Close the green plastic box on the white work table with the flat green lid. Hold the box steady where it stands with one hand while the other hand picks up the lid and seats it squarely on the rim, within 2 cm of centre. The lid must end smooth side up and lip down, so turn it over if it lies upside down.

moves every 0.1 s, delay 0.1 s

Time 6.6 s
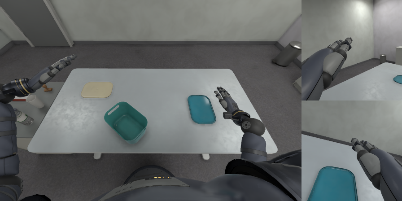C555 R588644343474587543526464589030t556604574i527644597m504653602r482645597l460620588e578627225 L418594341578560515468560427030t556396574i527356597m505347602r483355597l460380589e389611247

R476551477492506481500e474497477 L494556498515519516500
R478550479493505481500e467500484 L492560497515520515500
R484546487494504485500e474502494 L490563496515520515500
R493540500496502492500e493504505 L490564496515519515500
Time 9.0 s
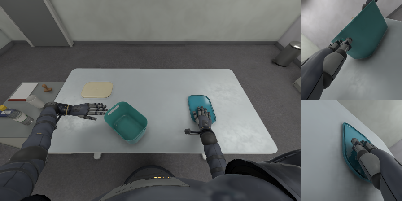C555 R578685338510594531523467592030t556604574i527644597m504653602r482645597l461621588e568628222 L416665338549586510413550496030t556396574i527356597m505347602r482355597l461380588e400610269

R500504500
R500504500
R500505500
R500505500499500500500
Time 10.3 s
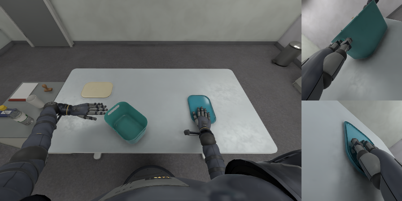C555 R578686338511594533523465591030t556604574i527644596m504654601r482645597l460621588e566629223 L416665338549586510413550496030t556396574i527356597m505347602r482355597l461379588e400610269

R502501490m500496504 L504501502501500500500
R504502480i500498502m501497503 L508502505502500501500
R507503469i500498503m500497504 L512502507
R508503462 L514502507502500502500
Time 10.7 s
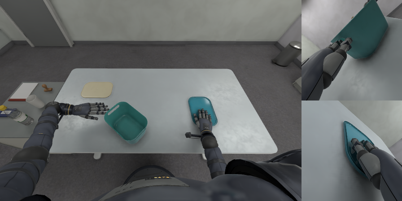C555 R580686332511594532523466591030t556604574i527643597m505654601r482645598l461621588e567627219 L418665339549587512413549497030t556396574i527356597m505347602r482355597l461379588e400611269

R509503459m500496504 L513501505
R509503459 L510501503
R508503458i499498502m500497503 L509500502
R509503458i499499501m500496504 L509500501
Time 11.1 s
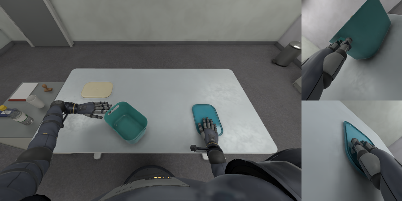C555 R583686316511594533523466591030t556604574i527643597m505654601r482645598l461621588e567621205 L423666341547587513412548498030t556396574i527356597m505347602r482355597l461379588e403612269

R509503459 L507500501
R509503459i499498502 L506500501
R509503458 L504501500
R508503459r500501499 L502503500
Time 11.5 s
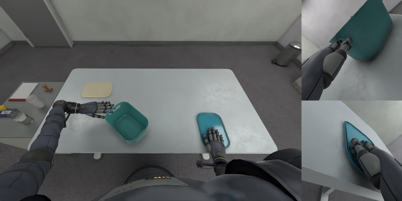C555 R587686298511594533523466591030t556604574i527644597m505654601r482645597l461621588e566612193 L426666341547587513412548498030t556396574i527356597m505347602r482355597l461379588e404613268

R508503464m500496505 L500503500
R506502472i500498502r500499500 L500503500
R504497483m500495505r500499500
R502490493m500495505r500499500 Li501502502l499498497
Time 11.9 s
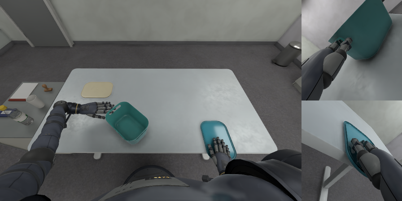C555 R589686285511594533523466591030t556604574i527643597m504654602r482645597l461621588e564604185 L426667341548587513413548498031t556396574i526355594m505347602r482355597l460379587e404613268

R501484497501500502500
R501481495505500505500i500501499m500501500 Li501503503
R502483492510501507500m500503497 Li501504504
R503488489513501509500m500503496
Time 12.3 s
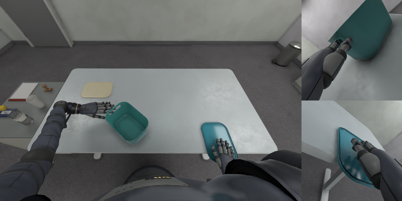C555 R590679282506593537525463589028t556604574i527642598m504651605r482645597l461621588e566598181 L426667341548587513413549498031t556396574i526355594m505347602r482355597l460379588e404613268

R503491487514501510500i500501499
R503491488515501511500
R503492488515500511500e498498499 Li502504504
R503492488515500510500e499501500
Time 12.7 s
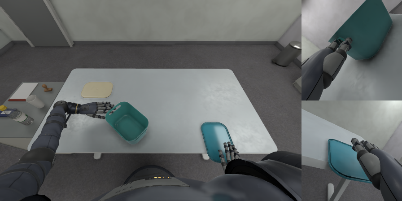C555 R591674278493582556533448579029t556604574i527643597m504653602r482645597l461621588e565595179 L426667341548587513413549498030t556396574i526356595m505347602r482355597l460379588e404613268

R502492489514501510500 Li502504505
R502492489514501510500 Li501505507
R502492489515501510500 Li501506507
R503493489515501511500 Li501504505
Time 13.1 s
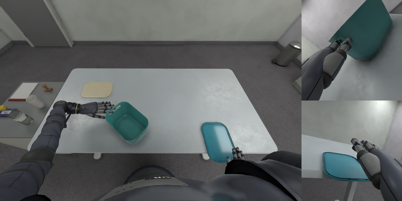C555 R591670273483566573542438566029t556604574i527643597m504653602r482645597l461621587e565595179 L426667341548587513413549498030t556396574i527356596m505347602r482355597l460379588e404613268

R503493489514500511500l499502497 Li501504505
R502493489514500510500
R502492489515500510500
R502493489515501510500 Li501503504
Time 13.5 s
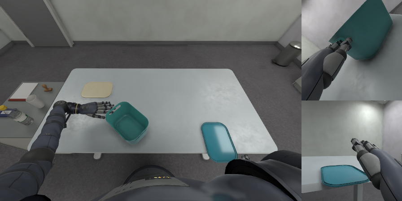C555 R592666269475545586553432551029t556604574i527643597m504653602r482645597l460621588e567598181 L426667341548587513413549498030t556396574i527356596m505347602r482355597l460379588e404613268

R501494492512501509500
R501495494509500507500 Li501504505
R501497496505500504500 Ll500498497
hold
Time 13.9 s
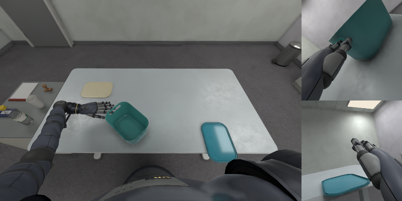C555 R593663265471527592561432539029t556604574i527643597m504653602r482645597l460621588e567602184 L426667341548587513413549498030t556396574i526356596m505347602r482355597l460379587e404613268

Li502505504
hold
Rl500502498 Li502504503
Rt509494503i499496505m500499502r500500501 Li502505504
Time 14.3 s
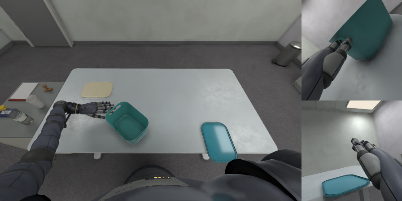C555 R593662265471526592562432539029t556604574i527643597m504653602r482645597l460621588e567602184 L426666341548587513413549498030t556396574i527357596m505347602r482355597l460379588e404613268

Rt522471519i498488513m500489511r501496505 Li502504504
Rt516441536i496473522m500475518r502488511l503496505 L500502500i502503504
Rt484416546i496471520m499464519r504474519l506492509 Li502503503
Rt446413532m499467512r504473517l510485514 Li501504504
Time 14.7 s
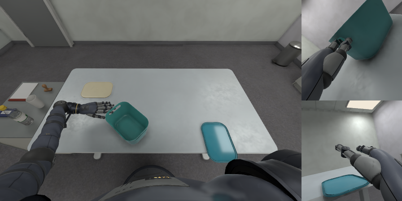C555 R593662265471526592562432539050t576565600i524625614m504635616r484637605l462621588e567602184 L426667341548587513413549497030t556396574i527356595m505347602r482355597l460379588e404613269

Rt448440515i498486507m500478506r503480511l508489510 Li501506506
Rt466469500i499493503r501486506
Rt488487497l502495504 Li501507508
Rt492494498 Li501505506
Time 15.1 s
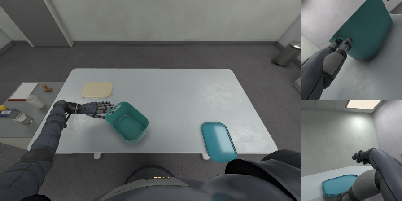C555 R593662265471526592562432539096t524493625i521607624m504608625r487612620l471607600e567602184 L426667341548587513413549498030t556396574i527357596m505347602r482355597l460379588e404613269

Rt494497499m500499500 Li501506506
Li501506506
Li501505506
Li501504505
hold
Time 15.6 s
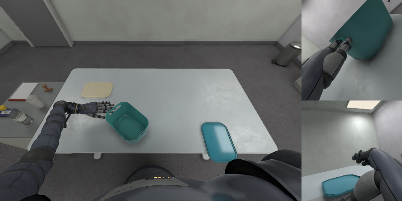C555 R593663265471526592562432539096t515488623i521606624m504606625r487607622l472604602e567602184 L426666341548587513413549497030t556396574i526357597m505347602r482355597l460379588e404613269

hold
R500500501501500500500e506499501
Re518495501
Re527492501 Li502504505
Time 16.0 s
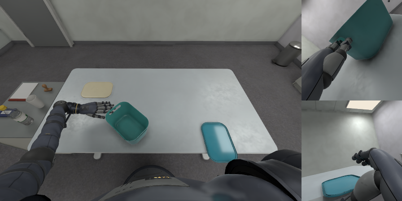C555 R593663266471525592562431538096t515488623i521606624m504606625r487607622l472604602e568602184 L426667341548587513413549498030t556396574i526357597m505347602r482355597l460379587e404613269

Re530491502
Re530491504
Re530492507 Li502504504
Re530493509 Li502503503
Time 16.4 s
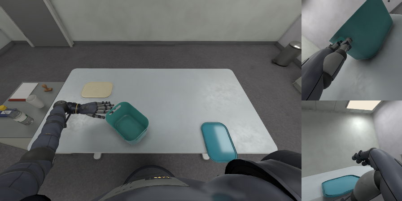C555 R593663265471525592562431538096t515488623i521606624m504606625r487607622l472604602e580598185 L426667341548587513413549498030t556396574i527357598m505347602r482355597l460379587e404613269

Re530494512 Li502504504
Re529495514 Li502503503
Re528496516 Li502504504
Re527497518
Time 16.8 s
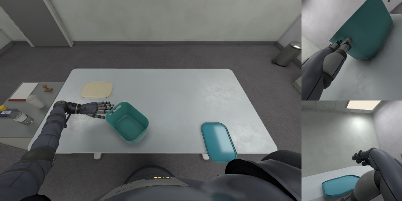C555 R593663265471525592562431538096t515488623i521606624m504606625r487607622l472604602e593596190 L426667341548587513413549498030t556396574i527357597m505347602r482355597l460378587e404613269

Re526498520
Re524499521
R499500500e523500523
Re521501524 Li502503503
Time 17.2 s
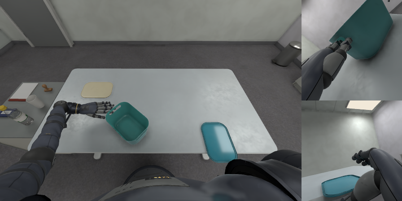C555 R593663265471525592562431538096t515488623i521606624m504606625r487607622l472604602e604595199 L426667341548587513413549498030t556396574i527357597m505347602r482355597l460378587e404613269

Re518501524
Re516502525
R500501500500500501500t500506501i500496501m500498500r500497500l500499501e514503525 Ll500498497
R501502500499500506500t500516502i500484502m500489500r500489500l501492504e508503516
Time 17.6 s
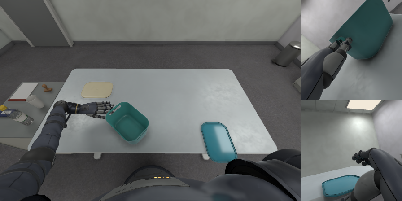C555 R592663265471525592562432538096t515488623i521606624m504606625r487607622l472604602e612596209 L426667341548587513413549497030t556396574i527357597m505347602r482355597l460378587e404613269

R501503500499501513500t500516501i500484501m500488500r500488500
R500504499499501520500t500513500i500487500m500488500r500488500l501490505
R499505498499502526500t500511500i500490500m500488500r500488500l500488503
R500506498498502528500t500514500i500488500m500488500r500488500l499488502
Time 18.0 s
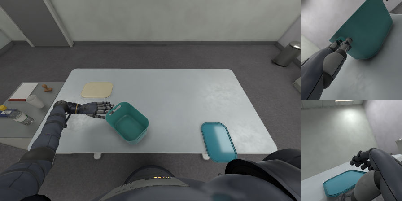C555 R593664265467520592576448538069t515506624i521588625m504593625r487593622l473593608e614597213 L426667341548587513413549497030t556396574i527357597m505347602r482355597l461378587e404613269

R501506498498502529500t500515500i500488500m500488500r500488500l500488501
R501506498498502529500t500512500i500488500m500488500r500488500l500489500
R500506498499502528500t500509500i500489500m500488500r500488500l500490500e502500503
R499506498499502528500t500503500i500495500m500488500r500488500l500491500
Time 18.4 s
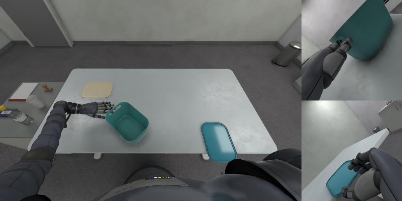C555 R593666264464507593592487536038t515522625i521573626m504577625r487578622l473576610e613597212 L426667341548587513413549497030t556396574i527357597m505347602r482355597l461378587e404613269

R500506499498503529500t500502500i500495500m500495500r500495500l500496500
R500506499497503529500i500499500m500498500r500496500l500497500e505497504
R500505500498504528500t500505499i500496499m500500499e506497507
R499505501497505528500t500501500i500499500m500498500e506496506
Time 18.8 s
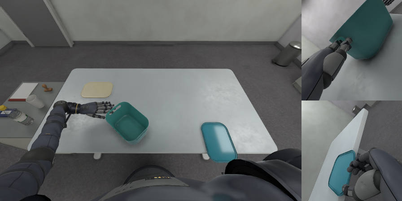C555 R593668264468494595590528532029t515524625i521568626m504570626r487569622l472570610e615597214 L426667342548587513413549498030t556396574i527357597m505347602r482355597l461378587e404613269

R499505502497505528500t500503499i500498499
R499505503496506527500t500508498i500496499m500497499 Li501503504
R499505505496507527500t500501500i500500501m499500500
R499505506496507527500t500503500i500499501m500499500
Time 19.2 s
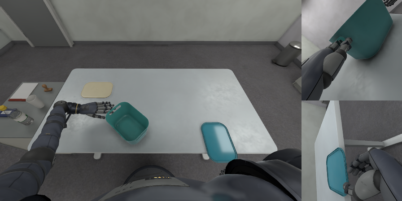C555 R593670265481488597573565522020t515531623i521564624m504567625r487568622l472569610e617595216 L426667341548587513413549497030t556396574i527356597m505347602r482355597l461378587e404613269

R499505505495507527500t500496502i500503501 Li501502502
R499504505495507527500t500497501
R499503506495508527500
R499504506495508527500e512489515 Li501503503
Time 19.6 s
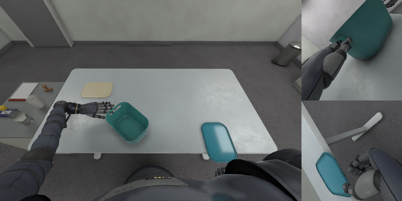C555 R593672267497490599542590510024t515528625i521566626m504567625r487568622l472569610e621591218 L426667341548587513413549498030t556396574i527356597m505347602r482355597l461378587e404613269

R500504506496507527500
R500503505497506524500 Li502504504
R500502504497505519500
R500501502498503511500
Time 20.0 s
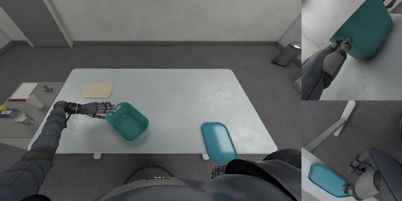C555 R593674269510498599506600502025t515527625i521567626m504567625r487568622l472569610e626586224 L426667341548587513413549498030t556396574i527356597m505347602r482355597l461378587e404613269

hold
hold
R500500504
R500500508
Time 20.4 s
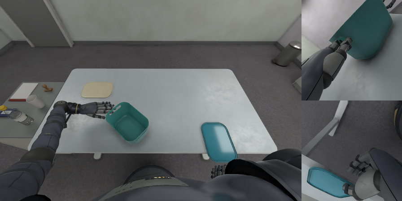C555 R593675270512500599500600500025t515527625i521567626m504567625r487568622l472569610e627584226 L426667341548587513413549498030t556396574i527357597m505347602r482355597l461378587e404613269

R501500511
R501499513
R501499515
R501500514t500505500i500495500m500496500r500495500l500495500
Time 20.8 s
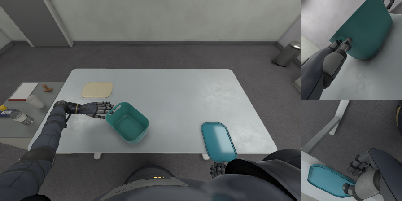C555 R593675275512500599500600500025t515527625i521567626m504567625r487568622l472569610e628584227 L426667341548587513413549498030t556396574i527357597m505347602r482355597l461378586e404613269

R501500512t500506500i500494500m500495500l500494500 Ll499499499
R500500509t500506500i500494500m500495500r500494500l500494500
R500501505t500505500i500493500m500495500r500494500l500494500 Ll499499498
Rt500505500i500493500m500495500r500494500l500494500 Ll500498497
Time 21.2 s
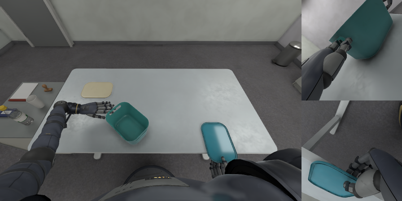C555 R594675280512500599500600500013t515533625i521561626m504561625r487562622l472563610e628585229 L426667341548587513413549498030t556396574i527357597m505347602r482355597l460377586e404613269

R500501500t500505500i500493500m500495500r500494500l500494500 Ll500498498
Rt500505500i500493499m500495500r500494500l500493499 Ll500498498
Rt500505500m500495500r500494500
R500500500i500498499m500495500 Ll500499499
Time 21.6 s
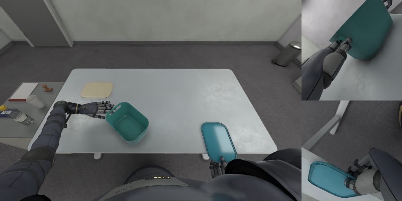C555 R594675280512500599500600500001t515538625i521553626m504555625r487555622l472555609e628585229 L426667341548587513413549497030t556396574i527357597m505347602r482355597l460376584e404613269

Rt500508497i499495498m500499499r500494500l501496500
Rt502520492i499489496m500497498r501496498
R500498500t504531485i498483493m500494496r501494497 Li502503504
R500491500t504533483i498482492m500493496r502493497
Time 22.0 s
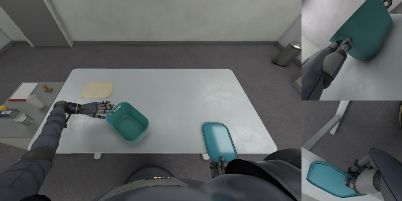C555 R594675280512500599500600500000t515539625i521552626m504553625r487552623l472551609e628585229 L426667341548587513413549498030t556396574i527357597m505347602r482355597l460375583e404613269

R500482500r501494497
R500474500i500480491r501495498l500499500 Li501502503
R500467500500500499500
R497464501501498495500e510480519
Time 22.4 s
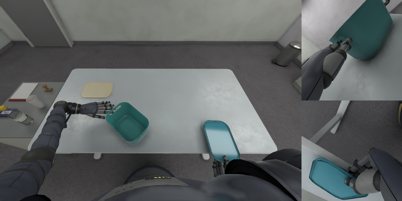C555 R594666280512500599500600500000t516541624i521553626m504552624r487550622l472550609e631580232 L426667341548587513413549498030t556396574i527356597m505347602r482355597l460375583e404613269

R495464502503496489500t503531485i499478490r501497499l500499500e507487520
R492469504506493483500e502498510
R490475505507491478500e498505497
R489477505507491476500
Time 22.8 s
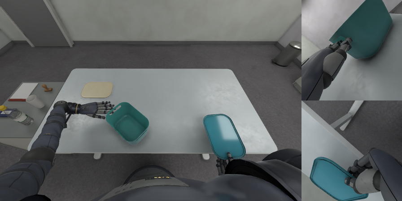C555 R591651281503494600519598506000t516541624i522553626m504552624r488549622l472549609e634573239 L426667341548587513413549498030t556396574i527356597m505347602r482355597l460375583e404613268

R489477504507491476500
R489477504507491476500 Li501503502
R489477505507490476500
R489477506506490476500 Li501502502
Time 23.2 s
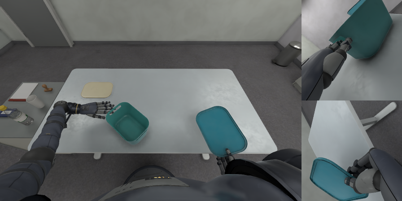C555 R585641283485486598551584520000t516541624i522553626m504552624r488550622l472549609e633575236 L426667341548587513413549498030t556396574i527357597m505347602r482355597l460375583e404613269

R489477506507491476500 Li501502502
R489477505507491476500t501531484m501495498
R489476505507491476500 Li500501500
R489476506507490476500
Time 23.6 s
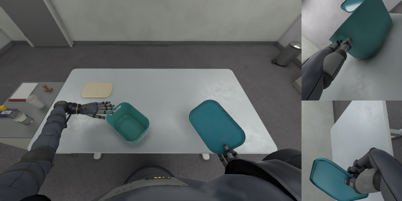C555 R580631285466486593573558535000t516541624i522553626m504552624r488550622l472549609e633575237 L426667341547587513412548498029t556396574i528358598m505347602r482355597l460375583e404613269

R488476506507490476500 Li500501501
R488476506507491476500 Li499501502
R487477506507491476500 Li499501502
R484480506509492476500 Li499501501
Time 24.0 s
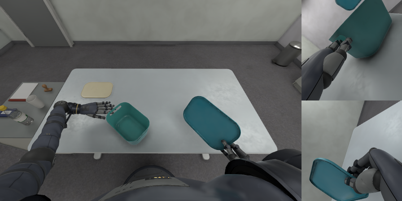C555 R574621288449493586582525551000t516541624i522553626m505552624r488550622l472549609e634571240 L426667341547587513412548498029t556396574i527358598m505347602r482355597l460375583e404613268

R480484506511492477500 Li500499499
R475488507513493478500 Li500499499
R471492507514494479500
R467497507516495480500 Li500499499
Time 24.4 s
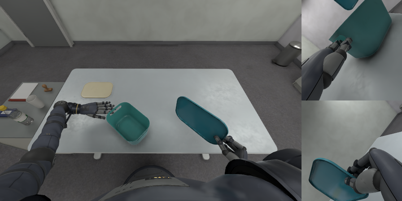C555 R564614290439499579578487561000t516541624i522553626m505552624r488550622l472549609e634572241 L426667341547587513412548498030t556396574i527357597m505347602r482355597l460375583e404613268

R464501508518495481500
R463504508519495481500
R462505508519495482500i497478489m500496498
R461506508519495482500
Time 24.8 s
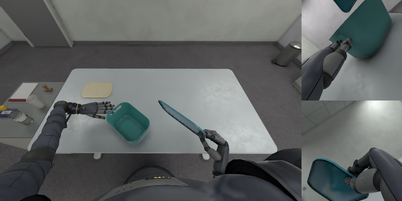C555 R548615294433497574565449557000t516541624i522553626m505552624r488550622l472549609e628586234 L426667341547587513412548498030t556396574i527356597m505347602r482355597l460375583e404613268

R460506508519496482500
R460506507519495482500
R461505507519495483500
R461505508519495483500
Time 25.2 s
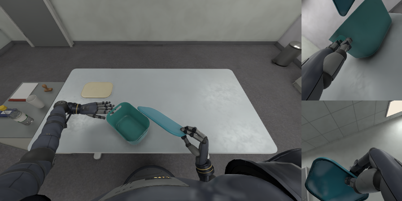C555 R530617297427495568544420541000t516541624i521554626m504552625r488550622l472549609e620600234 L426667341547587513412548498030t556396574i527356597m505347602r482355597l460375583e404613268

R461505509519495482500
R461505508519495482500
R461505508519495482500
R461505508519495482500t500530485i498477489r500496498l501499499
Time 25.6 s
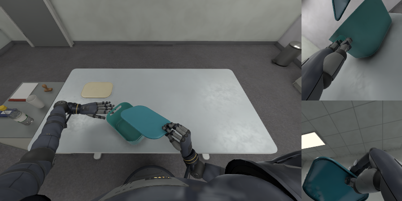C555 R513619300422496562518403516000t516541624i521554626m504552625r488550622l472549609e612610239 L426667341547587513412548498030t556396574i527356597m505347602r482355597l460375583e404613268

R462505508518495482500
R468504506515496485500
R475503504512497489500
R486502502507498494500
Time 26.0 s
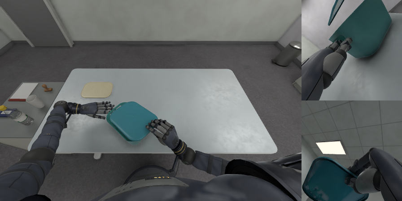C555 R497621303418500557494401491000t516541624i521554626m504552625r487549622l472549609e606616248 L426667341547587513412548498030t556396574i527356597m505347602r482355597l460375583e404613268

hold
hold
hold
hold
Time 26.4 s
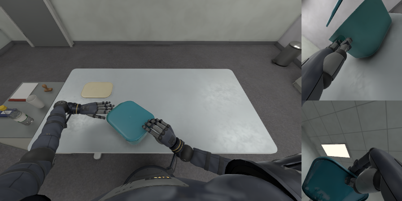C555 R495622303417501556490401487000t516541624i521554626m504552625r487549622l472549609e604617251 L426667341547587513412548498030t556396574i527356597m505347602r482355597l460375583e404613268

L500498500
L500496500
L500495499
L501496499
L504498500
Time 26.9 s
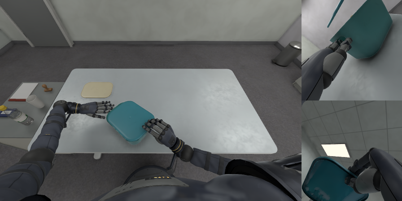C555 R495622303417501556490401487000t516541624i521554626m504552625r487549622l472549609e605617250 L426666341547587513412548498030t556396574i527356597m505347602r482355597l460375583e404614268

Rt499529485i497476488m500497499r501496498l502499500 L507500500500501500500
L508500500500502500500
L508500499
L506500500500501500500
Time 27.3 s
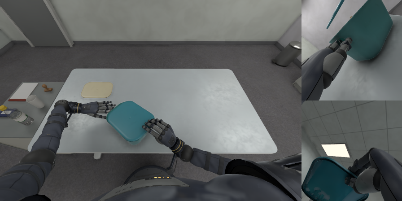C555 R495622303417501556490401488000t516541624i522554626m504553625r487549622l473549609e605617250 L428666341547587512412548499030t556396574i527356597m505347602r482355597l460375583e404614267

L505500499
L502500500
L501502500
L500502500
